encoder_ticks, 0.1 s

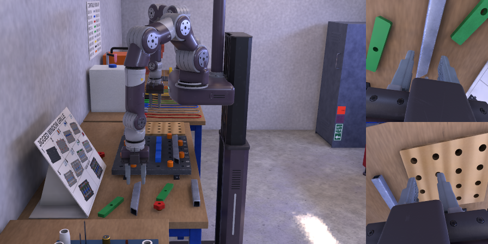R joints 54 29 47 104 -27 0 63, 223 -410 127, 0 0 -100, -100 0 0, 35. L joints 47 41 49 87 0 2 43, 269 415 66, 0 0 -100, 100 1 0, 42. Torso joints 872. Base. Camera 161 1751 692, -4 -96 -29, -100 4 2
2661,2372,2583,3235,1737,2048,2769,35,2588,2515,2611,3041,2043,2075,2542,42,872,0,0,2048

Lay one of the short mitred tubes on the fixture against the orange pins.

2660,2373,2583,3234,1738,2048,2769,35,2632,2579,2579,2971,2054,2110,2486,43,873,0,0,2048
